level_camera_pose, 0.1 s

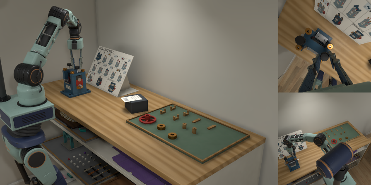R -422 619 2113, 0 100 1, 100 0 0, 32. Base. Camera 830, 0 36 93, 100 1 0
R394655778500600501600500500032 B500500500

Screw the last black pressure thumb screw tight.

R394655778500600500589500454025
